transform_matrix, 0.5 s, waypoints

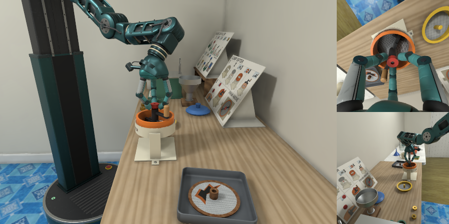R 596 -31 172, 0 0 -100, 24 97 0, 28, tips 0 -22 151, 20 11 151, -19 11 151. Base. Camera 1068 -533 412, -59 72 -36, 77 63 0
matrix: -0.970 0.243 -0.003 0.596 0.243 0.970 -0.002 -0.031 0.002 -0.003 -1.000 0.172; gripper: 0.028; thumb: 0.000 -0.022 0.151; index: 0.020 0.011 0.151; middle: -0.019 0.011 0.151
base: 0.000 0.000 0.000

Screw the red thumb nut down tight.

matrix: -0.989 0.148 -0.003 0.596 0.148 0.989 -0.003 -0.031 0.003 -0.003 -1.000 0.171; gripper: 0.040; thumb: 0.000 -0.028 0.152; index: 0.024 0.014 0.152; middle: -0.025 0.014 0.152
